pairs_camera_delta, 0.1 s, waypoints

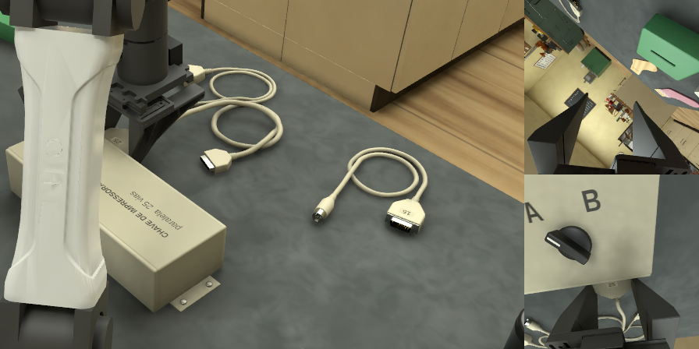R -169 -29 892, -7 74 67, -76 -48 45, 53. L -332 -305 1044, 78 7 62, -62 -4 79, 75. Camera 574, 10 -78 -62

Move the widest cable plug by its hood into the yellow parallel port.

R: position x=+0 y=+0 z=-1 rotation rx=-0.2 ry=+0.0 rz=+0.0 grip=-10 | L: position x=+0 y=+0 z=+0
